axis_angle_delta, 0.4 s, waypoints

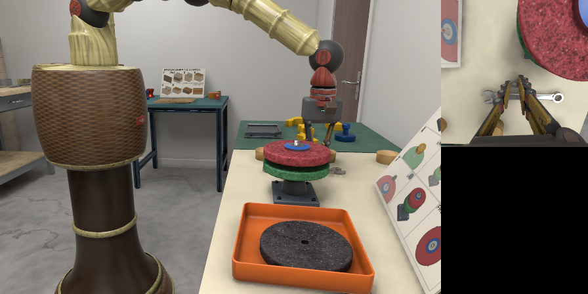R 824 -165 41, -1 0 -100, -97 -26 1, 18. Camera 800 -1010 324, -27 92 -28, 96 28 0

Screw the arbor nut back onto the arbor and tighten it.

position: -0.4 -1.1 13.3; rotation: 0.01 0.00 1.00 18.9; gripper: 0.9
